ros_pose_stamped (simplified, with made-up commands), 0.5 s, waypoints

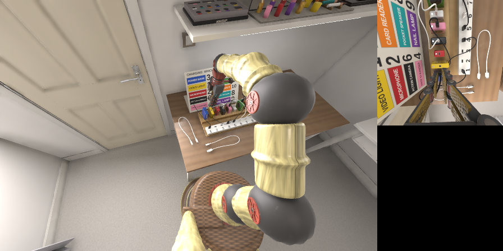R 596 42 178, -1 2 -100, -96 -26 0, 10. Base. Camera 44 192 816, 51 0 -86, 1 -100 0
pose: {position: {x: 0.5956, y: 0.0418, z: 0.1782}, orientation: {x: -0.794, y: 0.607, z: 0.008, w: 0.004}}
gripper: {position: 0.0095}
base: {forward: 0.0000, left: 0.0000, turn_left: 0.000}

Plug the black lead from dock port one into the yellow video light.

pose: {position: {x: 0.5969, y: 0.0340, z: 0.1565}, orientation: {x: -0.794, y: 0.607, z: 0.013, w: 0.007}}
gripper: {position: 0.0007}
